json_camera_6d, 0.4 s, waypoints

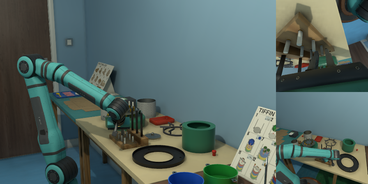R -100 219 1745, -2 62 78, -100 3 -5, 22. Camera 614, -2 -98 -20
{"arm": {"position": [-0.100, 0.219, 1.745], "rotation": [0.054, 0.783, -0.620, -0.998, 0.029, -0.050], "gripper": 0.022}}

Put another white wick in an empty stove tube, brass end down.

{"arm": {"position": [-0.101, 0.222, 1.745], "rotation": [0.054, 0.782, -0.621, -0.998, 0.030, -0.050], "gripper": 0.000}}
